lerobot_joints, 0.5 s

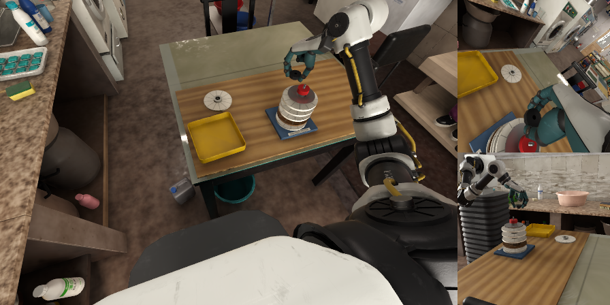R joints 32 46 101 60 -92 -12, 516 -402 259, 0 0 -100, 90 43 0, 28, tips 14 25 124, 24 67 125, 6 70 125, -10 42 56, -22 42 51. Torso joints 365. Base. Camera 70 -26 670, 48 -16 -86, -31 -95 1
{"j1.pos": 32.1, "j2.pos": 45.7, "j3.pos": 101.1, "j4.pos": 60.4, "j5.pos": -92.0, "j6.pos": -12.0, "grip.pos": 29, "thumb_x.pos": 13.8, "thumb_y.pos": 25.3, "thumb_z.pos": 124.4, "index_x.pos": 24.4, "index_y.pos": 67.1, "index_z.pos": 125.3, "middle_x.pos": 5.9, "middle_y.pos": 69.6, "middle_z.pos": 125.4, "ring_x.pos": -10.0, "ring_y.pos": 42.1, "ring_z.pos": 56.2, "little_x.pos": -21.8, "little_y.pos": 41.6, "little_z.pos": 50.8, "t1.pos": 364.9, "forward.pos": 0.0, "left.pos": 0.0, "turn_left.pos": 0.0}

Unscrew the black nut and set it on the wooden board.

{"j1.pos": 14.1, "j2.pos": 38.1, "j3.pos": 115.5, "j4.pos": 36.7, "j5.pos": -85.8, "j6.pos": 12.0, "grip.pos": 14, "thumb_x.pos": 15.5, "thumb_y.pos": 45.1, "thumb_z.pos": 119.2, "index_x.pos": 22.9, "index_y.pos": 58.3, "index_z.pos": 123.2, "middle_x.pos": 5.7, "middle_y.pos": 59.3, "middle_z.pos": 122.0, "ring_x.pos": -10.0, "ring_y.pos": 43.1, "ring_z.pos": 55.2, "little_x.pos": -21.4, "little_y.pos": 41.6, "little_z.pos": 50.7, "t1.pos": 364.9, "forward.pos": 0.0, "left.pos": 0.0, "turn_left.pos": 0.0}
